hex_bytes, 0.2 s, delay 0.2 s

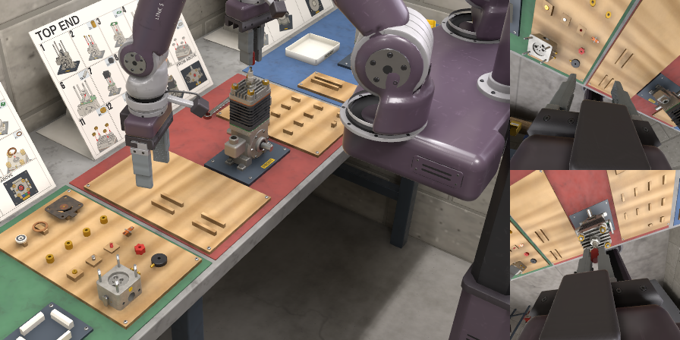R 4 656 1271, 0 100 0, 71 0 70, 15. L -166 737 998, 0 100 0, 26 0 96, 68. Base. Camera 1771, 1 59 80, 100 -2 0

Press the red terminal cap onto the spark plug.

7F4802833800800800E95800800800800800800471800800800
